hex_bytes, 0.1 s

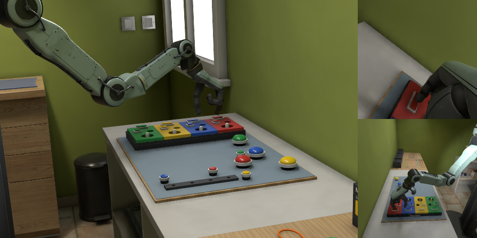R 88 479 2092, -11 99 -3, 96 11 25, 34, tips 19 20 149, 20 93 150, 8 52 89, -13 49 79. Base. Camera 572, -1 24 97, 100 5 0

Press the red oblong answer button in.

7FB803813800800800B51800800800800800800800800800800800800800800800
